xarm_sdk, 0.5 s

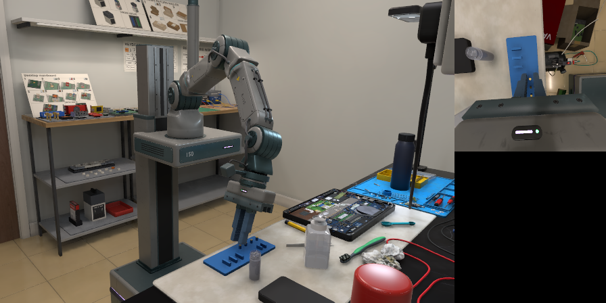R 655 -309 38, 2 -34 -94, -100 -2 -2, 13. Base. Camera 1150 -848 409, -69 69 -23, 70 71 2
arm.set_servo_cartesian([654.9, -309.2, 38.1, -178.8, -19.8, -89.3])
arm.set_gripper_position(98)
base.move(0.0, 0.0, 0.0)

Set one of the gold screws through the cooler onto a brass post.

arm.set_servo_cartesian([656.5, -310.1, 22.3, -178.8, -19.8, -89.3])
